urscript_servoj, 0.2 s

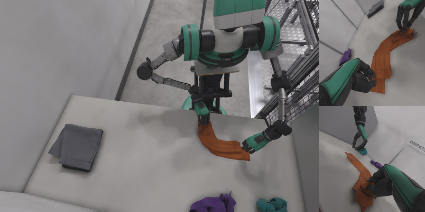R joints 19 65 -74 136 -41 -57 93, 360 -116 889, 51 13 -85, 83 20 52, 0, tips 16 41 125, 23 53 127, 2 48 125, -13 47 122, -27 48 110. L joints 44 24 -35 81 65 -78 -42, 533 81 919, -1 0 -100, -31 95 1, 3, tips 15 -38 124, 21 -56 125, 4 -56 125, -13 -57 122, -28 -59 109. Torso joints 322. Base. Camera 818 -356 1950, -49 -4 -87, 5 100 -8
servoj([0.3349, 1.1283, -1.2858, 2.3665, -0.7197, -0.9987, 1.6234]) # right
rq_move(255) # right
set_thumb([0.016, 0.041, 0.125]) # right
set_index([0.023, 0.053, 0.127]) # right
set_middle([0.002, 0.048, 0.125]) # right
set_ring([-0.013, 0.047, 0.122]) # right
set_little([-0.027, 0.048, 0.110]) # right
servoj([0.7703, 0.4103, -0.6179, 1.4181, 1.1395, -1.3567, -0.7394]) # left
rq_move(246) # left
set_thumb([0.015, -0.038, 0.124]) # left
set_index([0.021, -0.056, 0.125]) # left
set_middle([0.004, -0.056, 0.125]) # left
set_ring([-0.013, -0.057, 0.122]) # left
set_little([-0.028, -0.059, 0.109]) # left
set_torso([0.322])
set_base([0.000, 0.000, 0.0000])

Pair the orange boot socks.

servoj([0.2825, 1.1104, -1.3062, 2.3320, -0.8417, -1.0152, 1.6945]) # right
set_thumb([0.020, 0.080, 0.101]) # right
set_index([0.018, 0.027, 0.113]) # right
set_middle([0.005, 0.039, 0.119]) # right
set_index([0.021, -0.055, 0.125]) # left
set_middle([0.004, -0.057, 0.125]) # left
set_little([-0.028, -0.058, 0.109]) # left
set_base([0.000, 0.000, 0.0001])
